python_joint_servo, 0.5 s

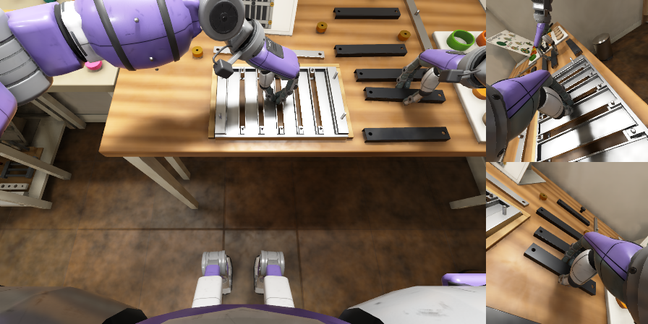R joints 120 83 -122 112 48 -39 55, 467 -380 18, 0 0 -100, 100 -5 0, 28, tips 15 26 125, 24 68 126, 6 68 125, -10 40 66. L joints 93 25 -86 95 86 -50 -22, 449 -74 24, -1 -4 -100, -7 100 -4, 0, tips 14 -41 124, 23 -54 126, 6 -54 124, -10 -43 56. Torso joints 456. Base. Head 0 69. Camera 131 0 436, 36 0 -93, 0 -100 0
right.servo_j([2.093, 1.440, -2.136, 1.951, 0.841, -0.674, 0.953])
right.gripper.move(0.028)
right.move_thumb(0.015, 0.026, 0.125)
right.move_index(0.024, 0.068, 0.126)
right.move_middle(0.006, 0.068, 0.125)
right.move_ring(-0.010, 0.040, 0.066)
left.servo_j([1.619, 0.435, -1.507, 1.654, 1.494, -0.866, -0.382])
left.gripper.move(0.000)
left.move_thumb(0.014, -0.041, 0.124)
left.move_index(0.023, -0.054, 0.126)
left.move_middle(0.006, -0.054, 0.124)
left.move_ring(-0.010, -0.043, 0.056)
torso.move(0.456)
base.move(0.000, 0.000, 0.000)
head.move(-0.001, 1.200)

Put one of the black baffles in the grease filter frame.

right.servo_j([2.093, 1.441, -2.136, 1.950, 0.842, -0.674, 0.952])
right.gripper.move(0.010)
right.move_thumb(0.017, 0.050, 0.118)
right.move_index(0.023, 0.056, 0.123)
right.move_middle(0.006, 0.058, 0.122)
right.move_ring(-0.010, 0.040, 0.063)
left.servo_j([1.619, 0.443, -1.507, 1.656, 1.497, -0.873, -0.384])
left.gripper.move(0.018)
left.move_thumb(0.015, -0.030, 0.124)
left.move_index(0.024, -0.063, 0.125)
left.move_middle(0.006, -0.066, 0.126)
left.move_ring(-0.010, -0.040, 0.062)
